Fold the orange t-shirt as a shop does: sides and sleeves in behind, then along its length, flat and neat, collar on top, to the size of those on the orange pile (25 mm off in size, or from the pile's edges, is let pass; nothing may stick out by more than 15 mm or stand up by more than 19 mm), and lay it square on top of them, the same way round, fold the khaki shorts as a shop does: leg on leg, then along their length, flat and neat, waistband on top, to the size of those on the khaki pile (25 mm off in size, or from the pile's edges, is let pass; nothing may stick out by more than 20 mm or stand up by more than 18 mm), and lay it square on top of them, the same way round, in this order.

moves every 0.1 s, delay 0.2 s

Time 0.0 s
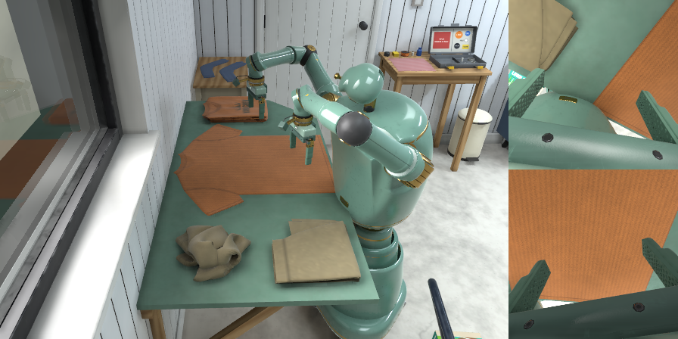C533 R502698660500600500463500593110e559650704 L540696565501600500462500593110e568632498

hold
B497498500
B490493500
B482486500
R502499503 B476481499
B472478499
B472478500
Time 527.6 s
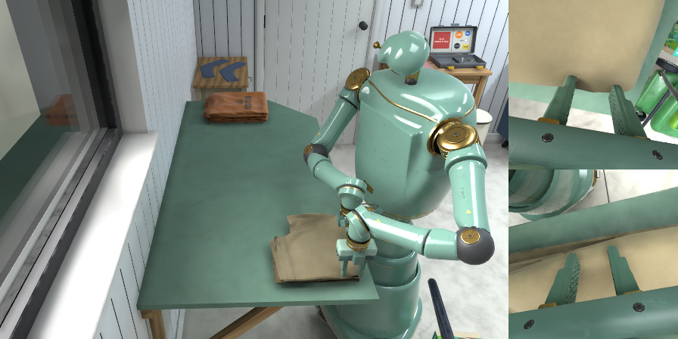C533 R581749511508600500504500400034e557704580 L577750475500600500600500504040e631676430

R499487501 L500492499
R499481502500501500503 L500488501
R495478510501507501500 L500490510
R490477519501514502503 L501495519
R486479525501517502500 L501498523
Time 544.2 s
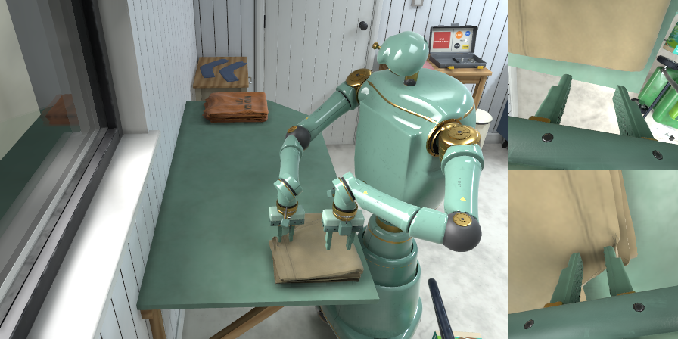C533 R525746511500600500400500491026e540687582 L563723476499600500600501504050e620664430

R494505500
R497506500
R499505500
R499505500
hold
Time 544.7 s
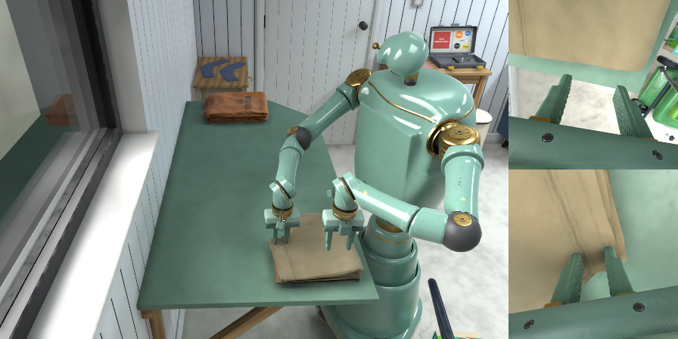C533 R522749511500600500400500491026e541687580 L563723476499600500600501504050e620664430

R500503501
hold
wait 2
R500498502
R500492502
R501487502
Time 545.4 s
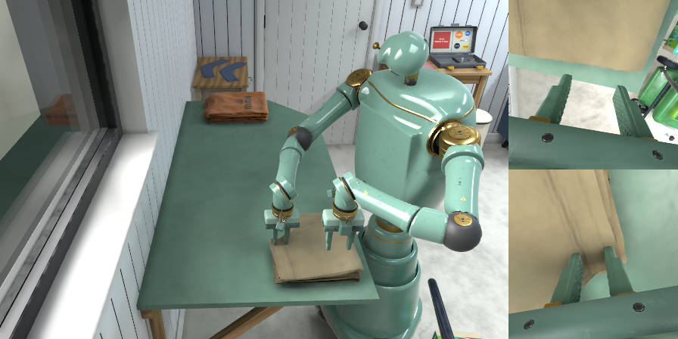C533 R522749511499600500400499491026e541687580 L563723476499600500600501504050e620664430

R502483502
R505481505
R509480509501500499500
R513478512
R516478515
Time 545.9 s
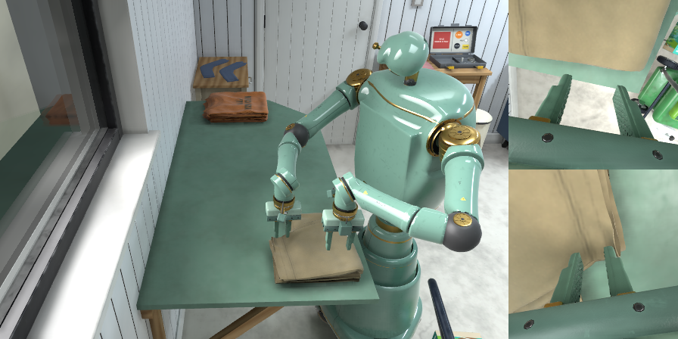C533 R523741513499600500400499491026e538685583 L563723475499600500600501504050e620664430

R516481515
R514486512
R508492507
hold
hold
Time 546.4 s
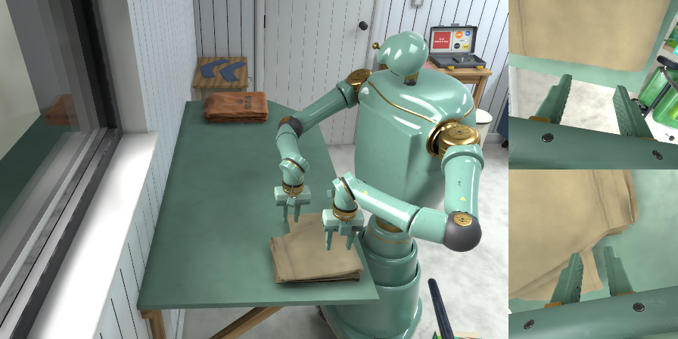C533 R530731519500600500400500491026e533682591 L563723476499600500600501504050e620664430

hold
R504494507500500500509 L501495499500500500506
R508488515500500500518 L502491498500500500513
R510485521 L502487498
R511483524500500500510 L503485498500500500520
R512481526 L503483497
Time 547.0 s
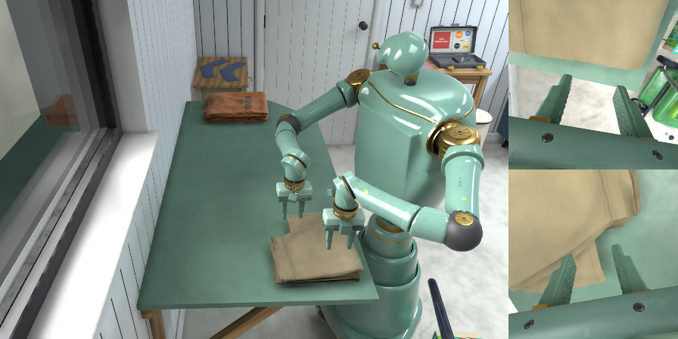C533 R531729521500600500400500491044e531680594 L563721475499600500600501504050e620663430

R513479529500500499509 L503482496500500499506
R514478531e492485526 L503481496
R515477532501500499509e493484525 L503481496500500500507
R516477533 L503480496
R516477533501500500510 L503479495500500500507
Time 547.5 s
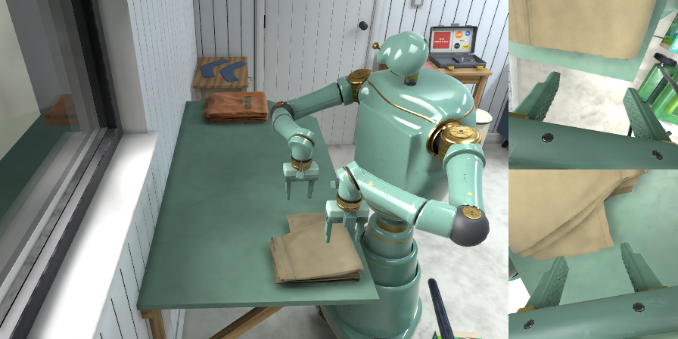C533 R538719535500600499400500491063e526673608 L565713473500600500600500504076e622657428

R515477533 L503480496
R515477532501500499509 L503481496499501499506
R514478529 L503482496
R513480527501500499509 L503483496500500500507
R511482525 L503485497
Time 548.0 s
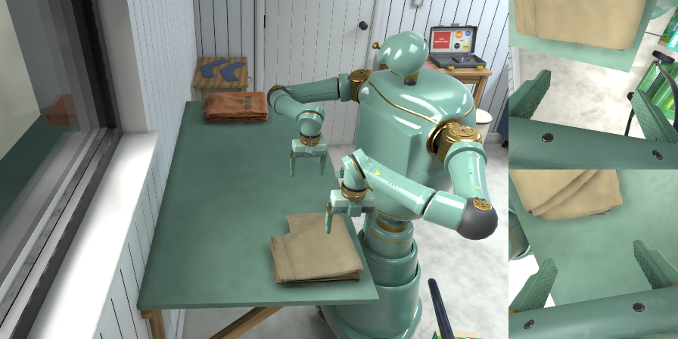C533 R546706554500600499400500491091e523662622 L566701471500600500600500503096e624651427

R510484522500500500510e503488517 L503487497500500500507
R509487518 L502489498
R507490514 L501492498
R503495507 L500495499
R501498502
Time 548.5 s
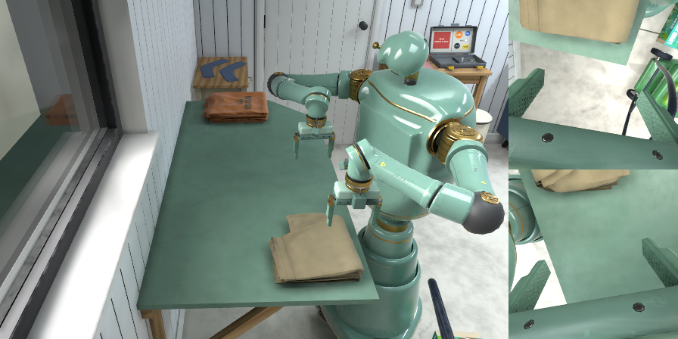C533 R552697567500600499400500491110e524654632 L568693469500600500600500503110e626647427

hold
L501500500
R501501500501500500489
R504505495500498500500
R507509490500496500487
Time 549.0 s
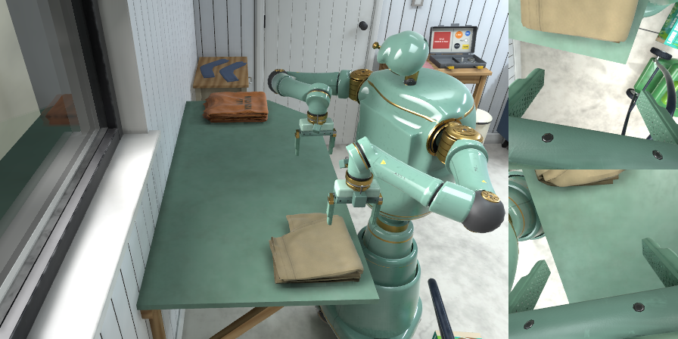C533 R553695568500600499400500491110e524653634 L567692468500600500600500503110e626646427

R510513487500495500500
R511516485500495500489
R512518484500496500500
R512520483500496500489
R513522482499495500500e502525477
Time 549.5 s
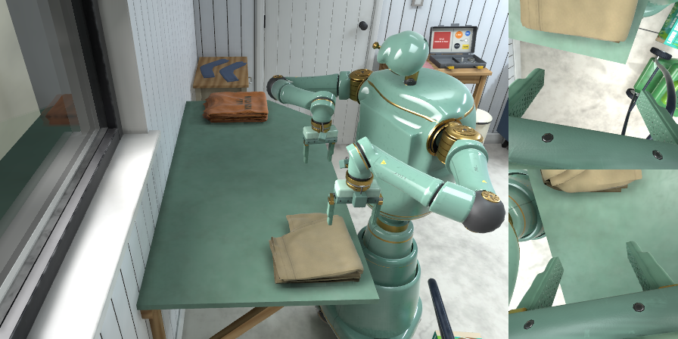C533 R556701563500600500401500484076e523657626 L568692468500600500600500503110e626646427

R513524482499495500488e504527478
R513524483500495500500e505525479
R513524483500495500489e507525480
R513525483499495500500
R512526483499495500488
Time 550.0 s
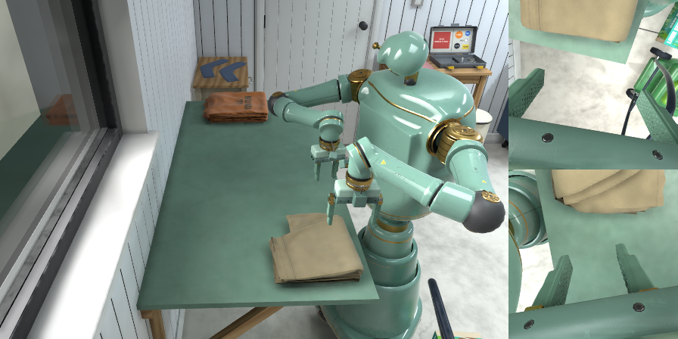C533 R563714553500600501403500476053e524669613 L568692468500600500600500503110e626646427

R511526485500495500500
R510525486500496500500
R509526487499497500500e515527492
R509528488e516529494
R508528490e516526496
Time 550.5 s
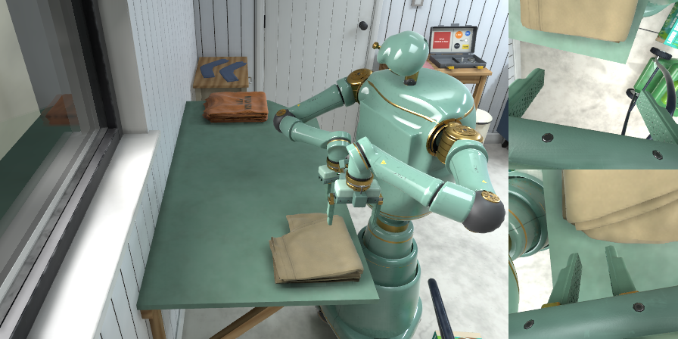C533 R569728545500600501406501467030e530682604 L568692468500600500600500503110e626646427

R505525492
R503520495
R501516499
R500513501
R500511501
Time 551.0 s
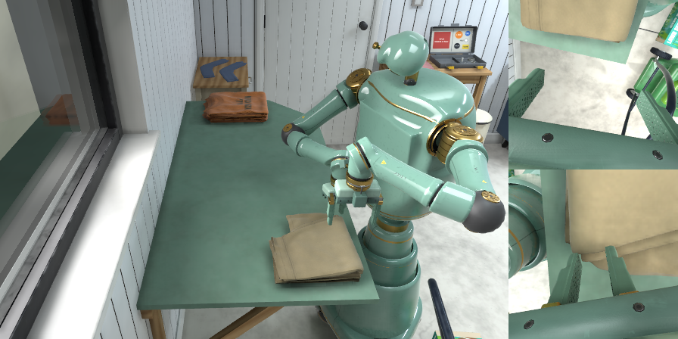C533 R573741540500600501406501466030e538694602 L568692468500600500600500503110e626646427

R500509500
R500508500
R500506500
R500505500
hold
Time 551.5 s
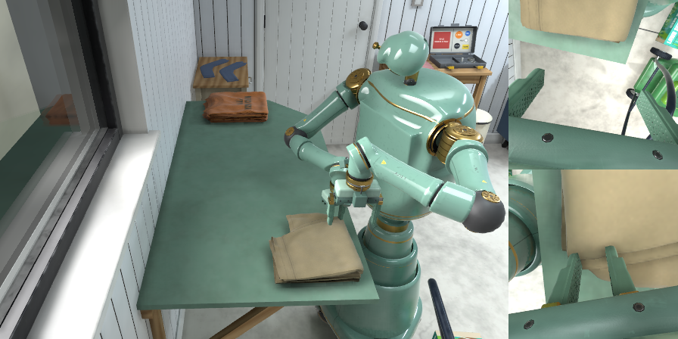C533 R573748540500600501406500466030e540698604 L568692468500600500600500503110e626646427

hold
hold
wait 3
R500495500
R499488500e496495498
R497485499
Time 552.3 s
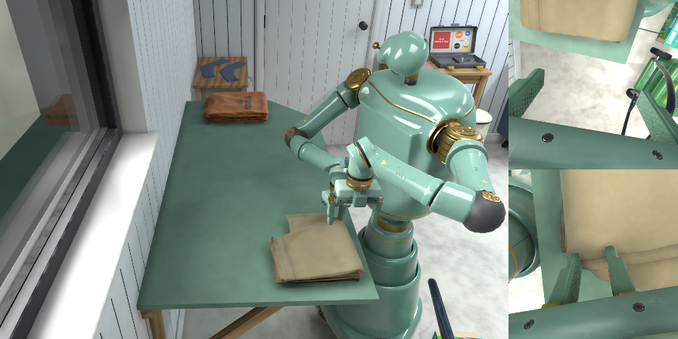C533 R573749540500600500406500466030e541699604 L568692469500600500600500503110e626646427

R495486498
R491491496500499500500
R485496494500497500500
R477499491500497500500
R471499488500497500500
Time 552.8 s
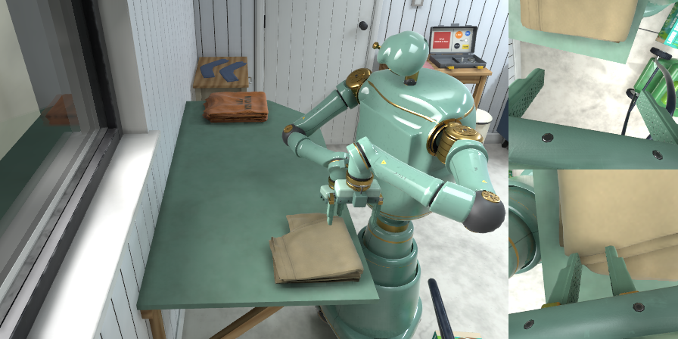C533 R571743539500600500406500466030e538695602 L568692468500600500600500503110e626646427

R469499487500496500500e499499499
R469499488500496500500e500500498
R475499490500497501500
R482500492499497501500
R489504495
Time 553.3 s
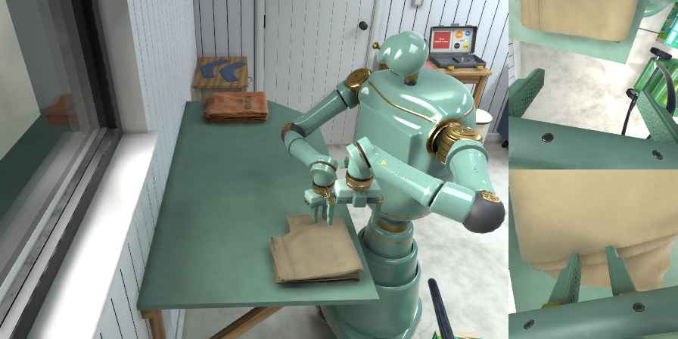C533 R555742533501600501409501459030e537694602 L568692468500600500600500503110e626647427

R495508498
R498511499
R499513499
R500511499
R500508500
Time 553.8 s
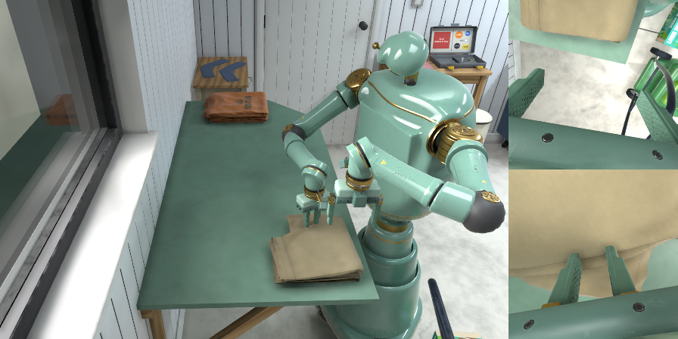C533 R549746530500600500410501457030e538695601 L568692468500600500600500503110e626646427

R501506501
R501505500
R500505500
hold
hold
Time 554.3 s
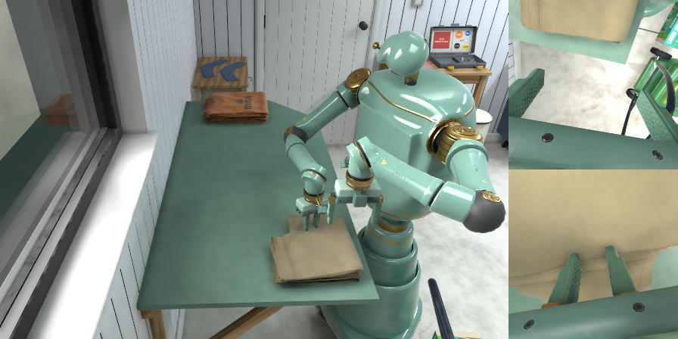C533 R549749530500600500410500456030e540697601 L568692469500600500600500503110e626646427

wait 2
R501500501
R501494501
R501487501
R501481503501500500504
R501476507501502500500
R501474511500505500505e490485507
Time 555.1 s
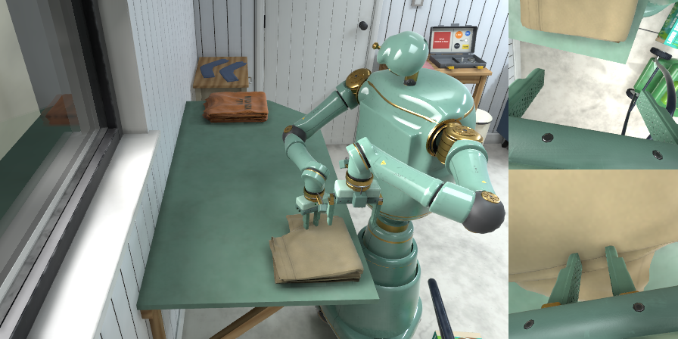C533 R549746530500600500410500456030e538695601 L568692468500600500600500503110e626647427

R501472516500506500500e488483512
R502470520500506500504e486479514
R502470523501506500500
R502471523501506499511
R502473522501506499500
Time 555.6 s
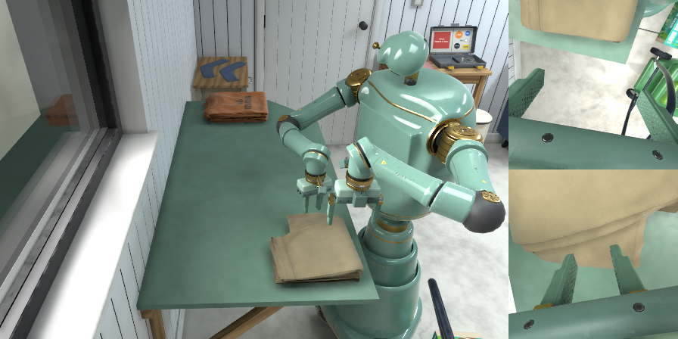C533 R550732537500600500407500464041e532686606 L568692468500600500600500503110e626646427

R502474522501506499512
R503474524500505500500
R503473525500505500512
R503474525501505499500e495477520
R502475525501505499511e497479520
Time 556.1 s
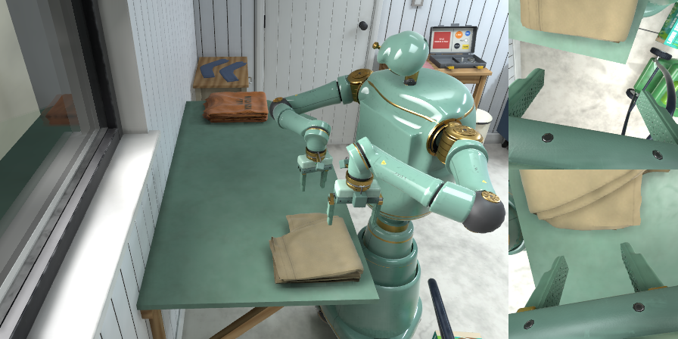C533 R551717549500600500403500474064e525672615 L568692468500600500600500503110e626646427

R502476524501505500500
R503477523501505500512
R503480521501505499500
R502483519500505499512
R501486515500505500500
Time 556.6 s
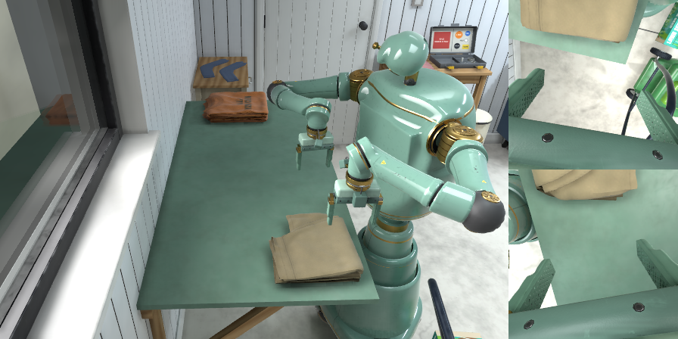C533 R552703562500600500401500483099e523659627 L568692468500600500600500503110e626646427

R501490512501505500500
R501494506
R501498502
hold
hold
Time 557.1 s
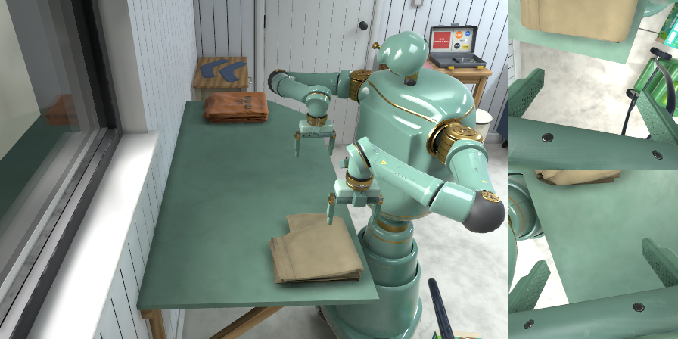C533 R553697569500600500400500491110e524653634 L568692469500600500600500503110e626646427

hold
hold
hold
hold
hold
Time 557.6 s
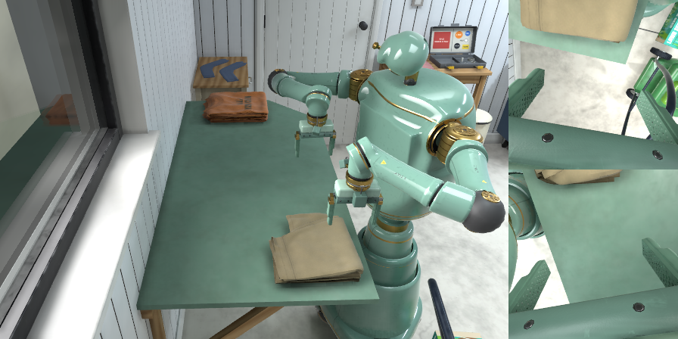C533 R553697569500600501400501491110e524652634 L568692468500600500600500503110e626646427

hold
hold
hold
hold
hold
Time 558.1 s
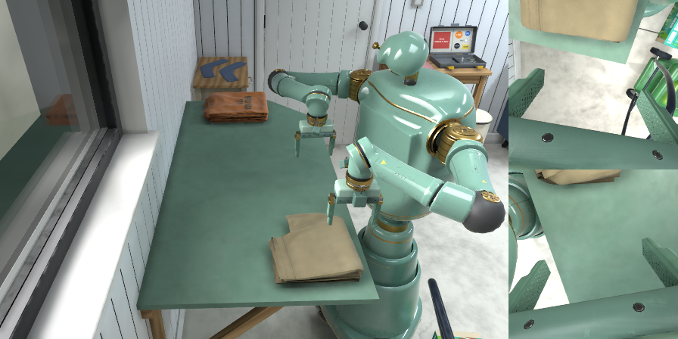C533 R553697569500600501400501491110e524652634 L568692468500600500600500503110e626646427

done
